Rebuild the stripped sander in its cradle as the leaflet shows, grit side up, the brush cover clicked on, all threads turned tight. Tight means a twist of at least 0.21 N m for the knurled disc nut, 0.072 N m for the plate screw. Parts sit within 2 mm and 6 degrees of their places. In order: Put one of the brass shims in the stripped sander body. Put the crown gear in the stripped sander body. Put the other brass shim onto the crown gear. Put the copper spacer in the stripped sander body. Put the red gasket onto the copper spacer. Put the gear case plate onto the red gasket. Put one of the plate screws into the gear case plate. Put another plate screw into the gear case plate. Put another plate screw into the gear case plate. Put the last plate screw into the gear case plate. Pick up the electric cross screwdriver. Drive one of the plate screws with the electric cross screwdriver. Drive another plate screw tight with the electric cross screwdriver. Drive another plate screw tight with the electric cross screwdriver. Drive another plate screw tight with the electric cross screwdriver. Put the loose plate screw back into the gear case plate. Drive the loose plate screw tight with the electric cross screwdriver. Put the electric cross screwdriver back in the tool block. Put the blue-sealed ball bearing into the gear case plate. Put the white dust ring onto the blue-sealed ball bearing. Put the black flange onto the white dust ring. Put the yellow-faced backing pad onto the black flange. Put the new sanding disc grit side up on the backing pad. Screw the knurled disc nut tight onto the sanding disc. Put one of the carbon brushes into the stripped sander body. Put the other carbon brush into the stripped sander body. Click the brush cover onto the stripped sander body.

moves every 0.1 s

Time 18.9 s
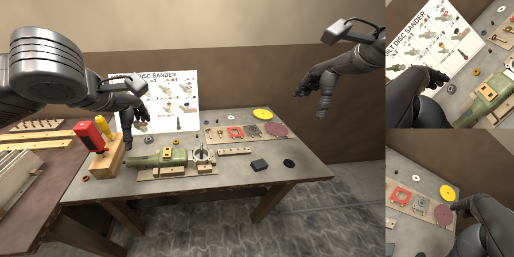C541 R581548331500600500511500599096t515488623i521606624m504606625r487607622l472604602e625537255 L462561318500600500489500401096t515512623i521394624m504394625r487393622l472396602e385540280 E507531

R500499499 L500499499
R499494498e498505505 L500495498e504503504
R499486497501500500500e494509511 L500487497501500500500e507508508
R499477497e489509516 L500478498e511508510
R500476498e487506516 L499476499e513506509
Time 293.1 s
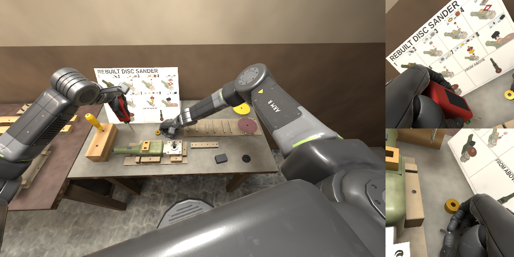C554 R465659350483597482416495554000t518535606i519554608m507543569r491541561l479540555e548560330 L430600344500600500511500401036t515480624i520429626m504429626r488431620l472433609e386579261 E483553

R501492499
R500490499
R501487499
R501486499
R501489499
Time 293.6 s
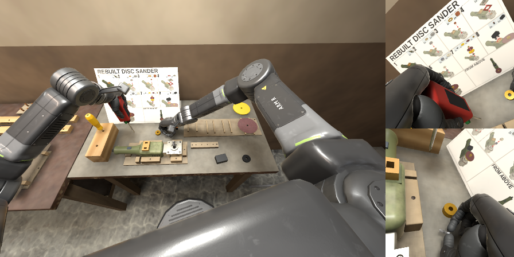C554 R465655350483597482416495554000t518535606i519554608m507543569r491541561l479540555e550557330 L430600344500600500511500401036t515480624i520429626m504429626r488431620l472433609e386579261 E483553

hold
R501498499
hold
hold
R508489495503498498500
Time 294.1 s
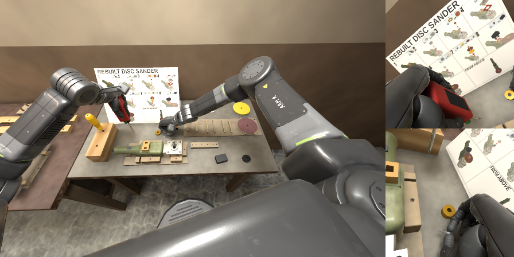C554 R465654350483597482416495554000t518535606i519554608m507543569r491541561l479540555e550556330 L430600344500600500511500401036t515480624i520429626m504429626r488431620l472433609e386579261 E483553

R518480492507496496500
R533478486514493492500
R543485482519490490500
R544491481522489489500
R539494484523489489500e533502493
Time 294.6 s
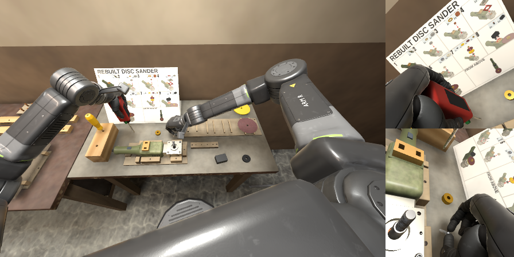C554 R480647345496600504410495543000t518535606i519554608m507543569r491541561l479540555e570557329 L430600344500600500511500401036t515480624i520429626m504429626r488431620l472433609e385579261 E483553

R532497485523489489500t500503499i501498499r499500499
R527498487523489490500
R524500487524489492500
R523501488524488493500
R522501489525488494500
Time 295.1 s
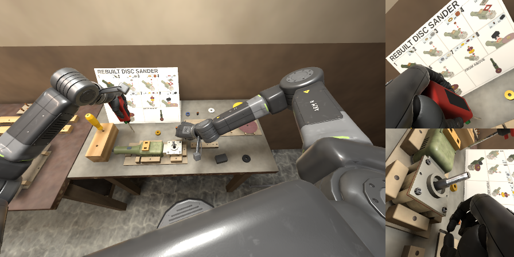C554 R494646340506591542403496523000t517536606i519554608m507543569r490541561l478540555e581561325 L430601344500600500511500401036t515480624i520429626m504429626r488431620l472433609e386579261 E483553

R522501490525489495500
R520501490525489496500
R518500490525489497500e521523484
R516500491526488498500e521523483
R514501493525489499500e521524481
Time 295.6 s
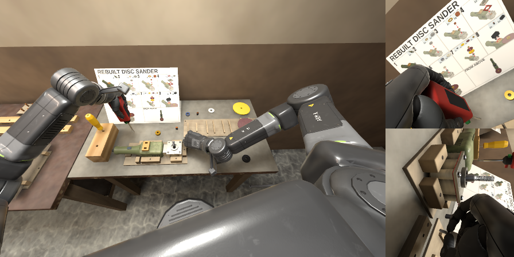C554 R502646338500566575400496504000t517536606i519554608m507543569r490541561l478540555e590570319 L430601344500600500511500401036t515480624i520429626m504429626r488431620l472433609e385579261 E483553

R510508495520491500500e516524482
R507514497513494500500e509522486
R503512498507496500500
R501505499
Lt500463487r500507498
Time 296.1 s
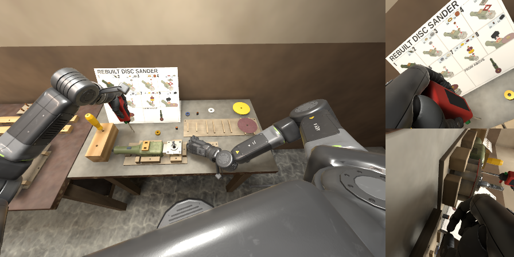C554 R505649337492549587400497493000t517536606i519554608m507543569r490541561l478540555e594578314 L430601344500600500511500401036t515480624i520429626m504429626r488431620l472433609e385579261 E483553

hold
hold
R500500498
R500501499
R500501499
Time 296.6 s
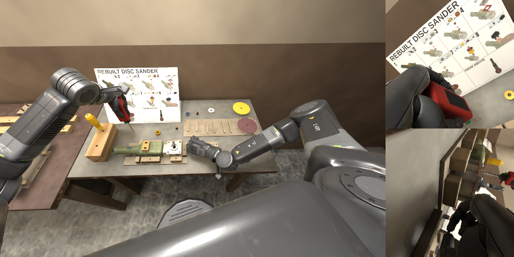C554 R505650337492550587400497493000t517536606i519554608m507543569r490541561l478540555e594578314 L430600344500600500511500401036t515480624i520429626m504429626r487431620l472433609e385579261 E483553

hold
hold
R499500499
hold
R499500500
hold
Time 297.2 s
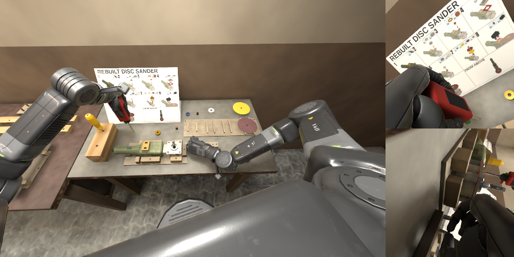C554 R505650337492550587400497493000t517536606i519554608m507543569r490541561l478540555e594579314 L430600344500600500511500401036t515480624i520429626m504429626r487431620l472433609e385579261 E483553

hold
hold
R500500499
R500501498
hold
R501501498
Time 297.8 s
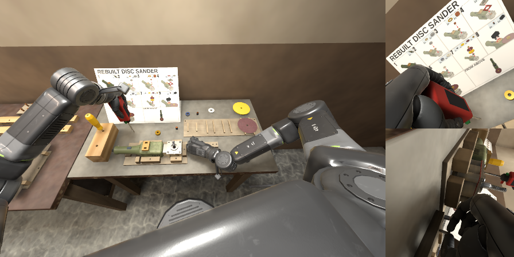C554 R504650337492550587400497493000t517536606i519554608m507543569r490541561l478540555e594579314 L430600344500600500511500401036t515480624i520429626m504429626r487431620l472433609e385579261 E483553

R501501499
hold
hold
hold
R500498499
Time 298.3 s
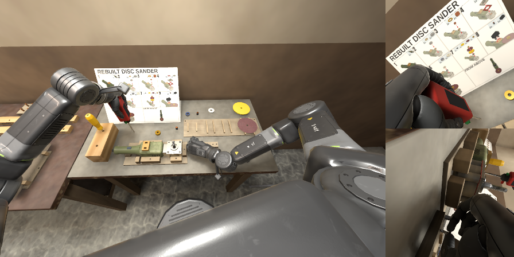C554 R505651337492550586400497493000t517536606i519555608m507543569r490541561l478540555e594579314 L430601344500600500511500401036t515480624i520429626m504429626r487431620l472433609e385579262 E483553

R500496500
R500496499
R501498498
hold
R501501498
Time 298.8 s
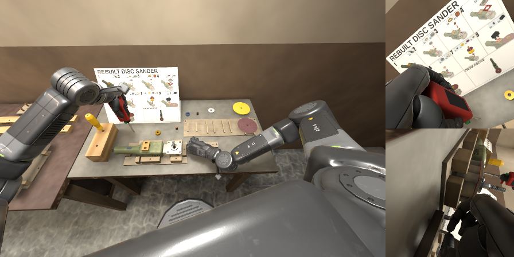C554 R505650337492550586400497493000t517536606i519555608m507543569r490541561l478540555e594579313 L430600344500600500511500401036t515480624i520429626m504429626r487431620l472433609e385579261 E483553

hold
R500501499
R500501499
hold
hold
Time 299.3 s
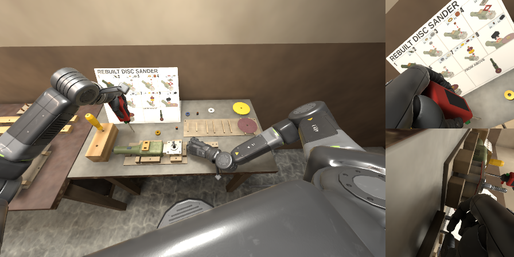C554 R505651336492550587400497493000t517536606i519555608m507543569r490541561l478540555e594579313 L430600344500600500511500401036t515480624i520429626m504429626r487431620l472433609e385579262 E483553

hold
R500497499
R500496500
R499496502
R498497503
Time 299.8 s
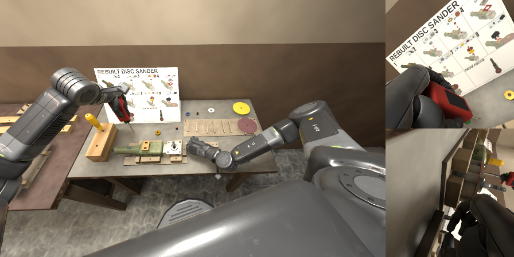C554 R505650337492550586400497493000t517536606i519555608m507543569r490541561l478540555e594579313 L430601344500600500511500401036t515480624i520429626m504429626r487431620l472433609e385579261 E483553

R499499502
R500500500
R500502499
R500501498
hold
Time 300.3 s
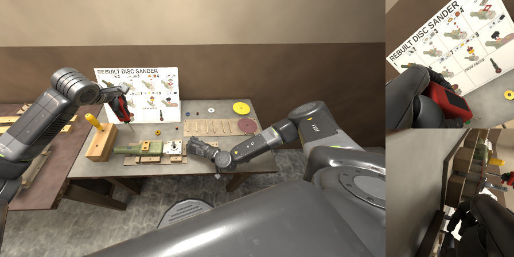C554 R504651337492550587400497493000t517536606i519555608m507543569r490541561l478540555e593579314 L430600344500600500511500401036t515480624i520429626m504429626r487431620l472433609e385579261 E483553

Lt502463487m500510496r502507498
hold
hold
R500500499
hold
R501501499
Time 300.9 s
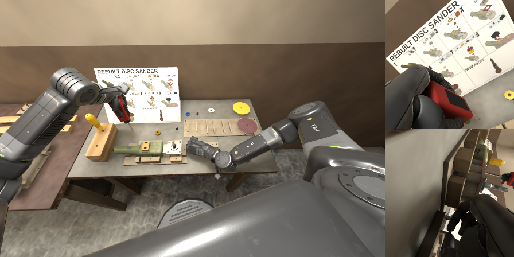C554 R504651337492550587400497493000t517536606i519555608m507543569r490541561l478540555e593580313 L430600344500600500511500401036t515480624i520429626m504429625r488431620l472433609e385579261 E483553

R501501499
hold
hold
Ri500497499
hold
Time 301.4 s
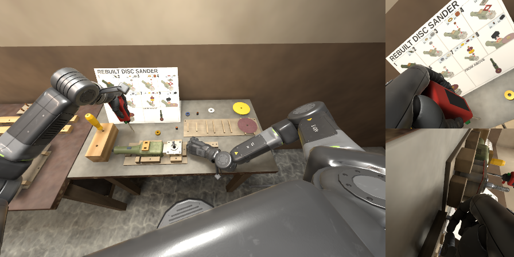C554 R505652337492550586400497493000t517538605i520552607m507543569r490541561l478540555e593580313 L430601344500600500511500401036t515480624i520429626m504429625r488431620l472433609e385579261 E483553

hold
Rt500501500
Ri500499500
R500499499t501504498i501496498e502503497
Rt502510495i502490494m500501499e509509490
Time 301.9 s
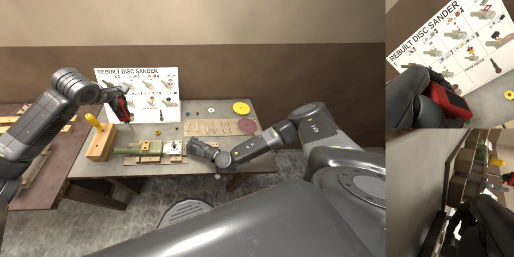C554 R504652337492550587400497493000t518539605i520551607m507543569r490541561l478540555e594580313 L430600344500600500511500401036t515480624i520429626m504429625r488431620l472433609e385579261 E483553

Rt502516491i503486490m500501498r500501498l500500498e515515482
Rt502512494i502490494m500500497r500501497l500501498e517519477
Rt501506497i501495497m500500497l500501498e516519475
Rt500501499i500499499m500500497r500501497l500501498e514519475
Ri500501500e512519475
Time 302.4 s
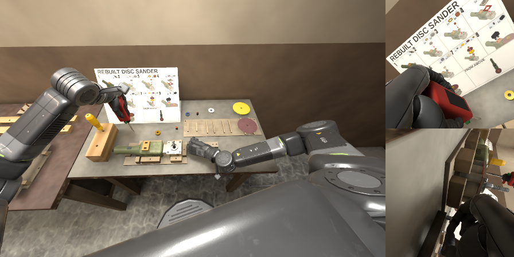C554 R504652337493550586400497493000t517539606i519550607m507544564r490542557l478542552e600588303 L430600344500600500511500401036t515480624i520429626m504429625r488431620l472433609e385579261 E483553

Rt500501500m500501500r500501500l501500500e510519475
Rm500500502r500500502l501499502e509519475
Rm500500503r500499503e507518475
Rt500501499i500498499l500499502e506518474
Rm500500502e504518473
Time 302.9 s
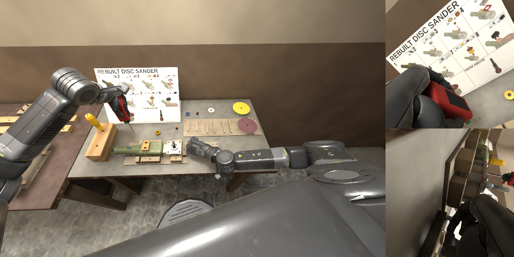C554 R504651337492550586400497493000t517539606i519551607m507544567r490542559l478541554e604597291 L430600344500600500511500401036t515480624i520429626m504429625r488431620l472433609e385579262 E483553

Rr500500501e502518473
Re501518473
Re500518473
Re498518472
Re497517473
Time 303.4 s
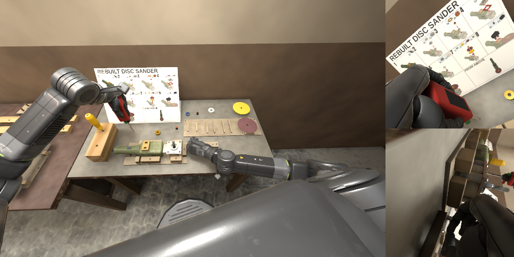C554 R504651337492550586400497493000t517539605i519551607m507544568r490542560l478540554e605605279 L430600344500600500511500401036t515480624i520429626m504429625r488431620l472433609e385579262 E483553

Re495516473
Re494515474 Lm500509497r500506498
R500497499m500500501l501500501e494512478
R500494499t501498500i500503500m500500502r500500502l501500502e497506488
R500490500498500500500t500494501i499509501m500498504r500498503l501499504
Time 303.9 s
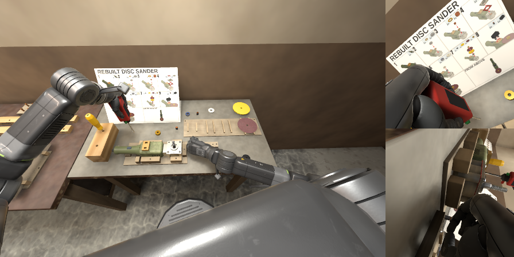C554 R504651337492550586400497493000t517538605i519552607m507544568r490541561l479540555e603611269 L430600344500600500511500401036t515480624i520429626m504429625r488430620l472433609e385579262 E483553

R500486501493500500500t500492503i498511501m499499504r500498504l500499504
R500486501487500499500t500494501m499499503r500499503
R500489501480501499500m500500502r500500502
R501495501475501499500i500501500m500501502
R501498502472500499500r500500501
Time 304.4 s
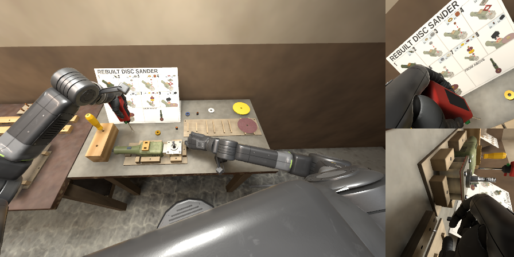C554 R505647337494572570400496495007t518531607i518563608m506543574r490540565l479539559e605603282 L430601344500600500511500401036t515480624i520429626m504429625r488430620l472433609e385579262 E483553

R501499502472500499500
R501498503471500499500
R501499502471500499500
R500498502471500499500
R500499502472500499500
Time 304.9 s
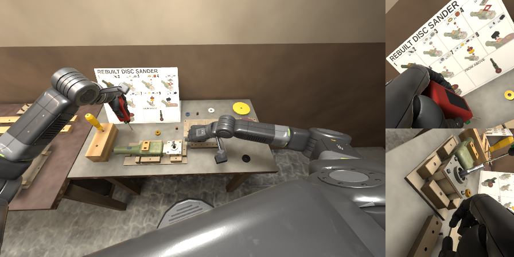C554 R505648337495595531400496496007t518531607i518563608m506544574r490540566l479539559e603591298 L430601344500600500511500401036t515480624i520429626m504429625r488430620l472433609e385579261 E483553

R500499503472501499500
R500500502472501500500
R500500502471500500500
R500500502472500500500
R499500502472500500500
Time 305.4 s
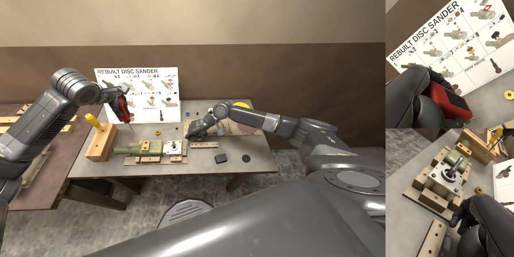C554 R505649337496599486400496498007t518531607i518563608m506544574r490540566l479539559e596589306 L430601344500600500511500401036t515480624i520429626m504429625r488430620l472433609e385579261 E483553

R500501502474500500500
R500503502478500501500
R500505500485500501500
R500504499492501500500
hold
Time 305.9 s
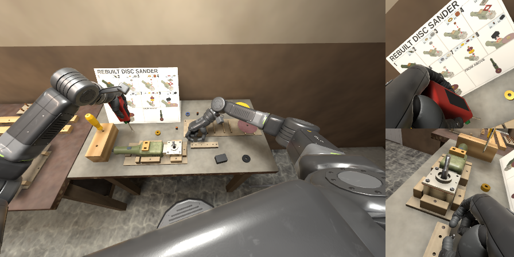C554 R505650337495591459400495500007t518531607i518563608m506544574r490540566l479539559e588592309 L430601344500600500511500401036t515480624i520429626m504429625r488430620l472433609e385579261 E483553

hold
hold
R494503505502499500500
R489508509504499500500
R489513508
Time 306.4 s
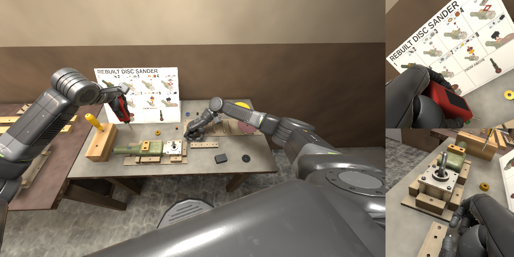C554 R503653339496592462400495499007t518531607i518563608m506544574r490540566l479539559e585593310 L430601344500600500511500401036t515480624i520429626m504429625r488430620l472433609e385579261 E483553

R495515503
R499515500
R501511499
R501506499
hold
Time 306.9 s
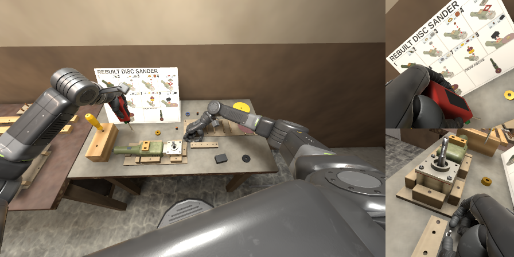C554 R502658340496593462400495499007t518531607i518563608m506544574r490540566l479539559e582596310 L430600344500600500511500401036t515480624i520429626m504429625r488430620l472433609e385579261 E483553

hold
R500499499
hold
Rt500505500i501494500
hold
R500499498i501494500
Rt500502500i500494500
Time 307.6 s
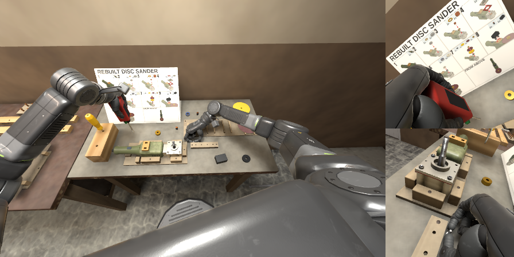C554 R502658340496593462400495499000t518536607i519556608m506544574r490540566l479539559e582596310 L430601344500600500511500401036t515480624i520429626m504429625r488430620l472433609e385579261 E483553

Ri500494500
Rt500502500i500495499
Rt500499499i500499499
Rt500501498i500499498m500500498r500501498l500500498
Rt500502498i500497498m500500497r500500497
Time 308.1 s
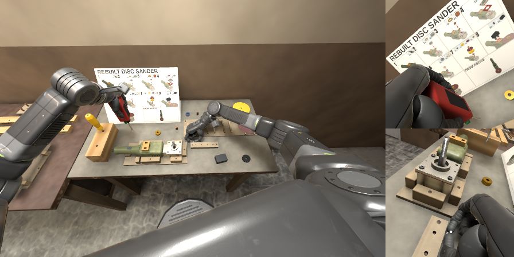C554 R502658340496593463400495499000t517536606i519553608m506544573r490540565l478539558e582596310 L430601344500600500511500401036t515480624i520429626m504429625r488430620l472433609e385579261 E483553

Rt500503499m500500497r500500497l501500497
Rm500500497r500500497l501501498
Rm500500497r500501498
Rl500501499
Rr500501499
hold
R500498500
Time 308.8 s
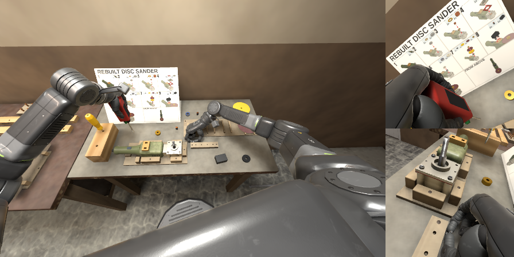C554 R502658340496593462400495499000t517536606i519552608m506544569r490541561l479541555e582596310 L430601344500600500511500401036t515480624i520429626m504429625r488430620l472433609e385579261 E483553

R500495500
R500490501
R500484500
R500482500
R500486499
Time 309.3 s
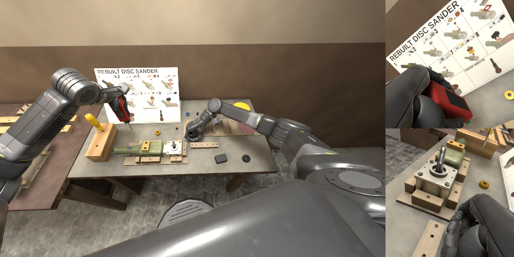C554 R502655340496593463400495499000t517536606i519552608m506544569r490541561l479541555e583594310 L430601344500600500511500401036t515480624i520429626m504429625r488430620l472433609e385579261 E483553

hold
hold
hold
hold
hold
R502494496504504500500
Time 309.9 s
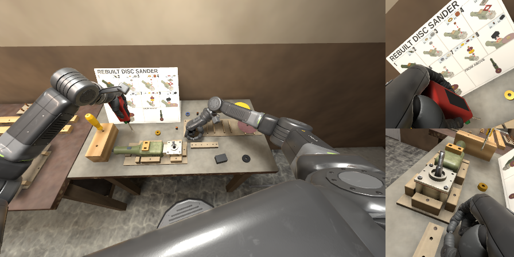C554 R502652340496593463400495499000t517536606i519552608m506544569r490541561l479541555e584593310 L430601344500600500511500401036t515480624i520429626m504429625r488430620l472433609e385579261 E483553

R503489491509508499500
R506491486514514498500
R506497481517517497500
R507501480519519497500
R505501479519519496500
